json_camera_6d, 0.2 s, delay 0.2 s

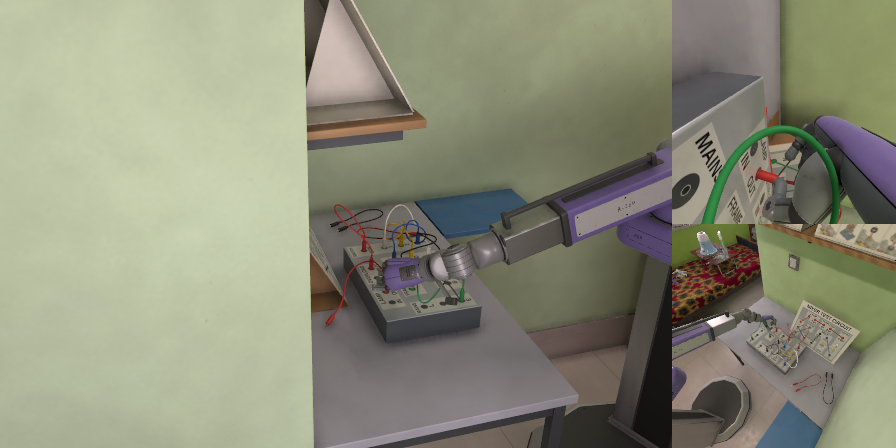R 133 152 1902, -23 18 96, -96 14 -25, 10, tips 18 27 105, 18 68 105, 6 36 86, -9 32 79, -18 32 70. Base. Camera 1928, 0 -88 -47
{"arm": {"position": [0.133, 0.152, 1.902], "rotation": [0.175, 0.975, -0.139, -0.958, 0.137, -0.252], "gripper": 0.010, "thumb": [0.018, 0.027, 0.105], "index": [0.018, 0.068, 0.105], "middle": [0.006, 0.036, 0.086], "ring": [-0.009, 0.032, 0.079], "little": [-0.018, 0.032, 0.070]}, "base": [0.000, 0.000, 0.000]}

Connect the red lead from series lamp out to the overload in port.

{"arm": {"position": [0.135, 0.127, 1.860], "rotation": [0.222, 0.939, -0.262, -0.951, 0.149, -0.271], "gripper": 0.009, "thumb": [0.018, 0.028, 0.104], "index": [0.018, 0.068, 0.105], "middle": [0.006, 0.036, 0.086], "ring": [-0.009, 0.031, 0.078], "little": [-0.017, 0.033, 0.070]}, "base": [0.000, 0.000, 0.000]}
